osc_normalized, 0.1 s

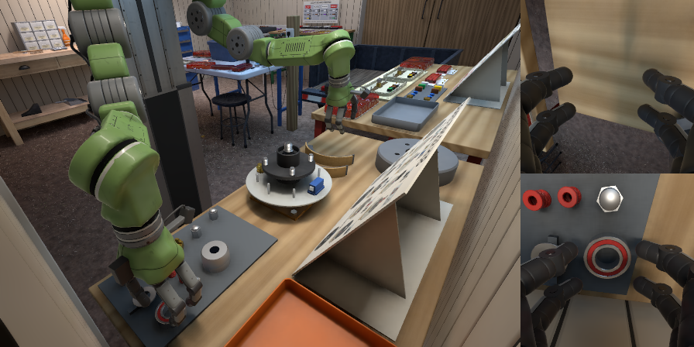R 518 -424 41, 0 1 -100, 99 15 0, 49, tips 19 -33 147, 18 33 146, -18 32 146, -18 -32 147. L 474 316 92, 1 34 -94, -2 -94 -34, 60, tips 19 38 146, 18 -38 146, -18 -38 146, -18 38 147. Base. Camera 828 -533 450, -55 65 -53, 78 63 -5

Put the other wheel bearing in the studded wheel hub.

[0.002, 0.002, -0.039, 0.000, 0.000, 0.000, 0.22, 0.000, 0.000, 0.000, 0.000, 0.000, 0.000, 0.000, 0.000, 0.000, 0.000, 0.000, 0.000, 0.000, 0.000, 0.000, 0.000, 0.000, 0.000, 0.05, 0.000, 0.000, 0.000, 0.000, 0.000, 0.000, 0.000, 0.000, 0.000, 0.000, 0.000, 0.000, 0.000, 0.000, 0.000]
